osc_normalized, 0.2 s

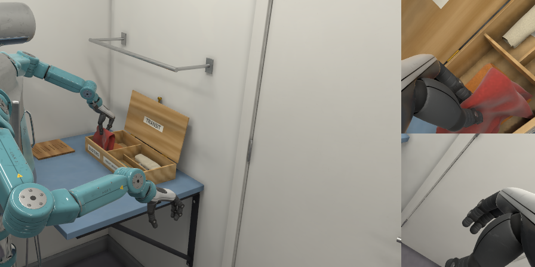R 515 -299 962, 16 6 -99, 94 31 17, 52, tips 15 13 124, 21 80 125, 4 80 125. L 444 537 921, -16 -6 -99, -93 -34 17, 0, tips 13 -35 125, 19 -51 125, 5 -50 127. Base. Camera 191 -1362 1675, 34 87 -36, 94 -33 9

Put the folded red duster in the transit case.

[0.000, 0.000, 0.000, 0.000, 0.000, 0.000, -0.09, 0.000, 0.000, 0.000, 0.000, 0.000, 0.000, 0.000, 0.000, 0.000, 0.013, 0.006, -0.031, 0.000, 0.000, 0.000, 1.00, 0.000, 0.000, 0.000, 0.000, 0.000, 0.000, 0.000, 0.000, 0.000, 0.000, 0.000, 0.000]
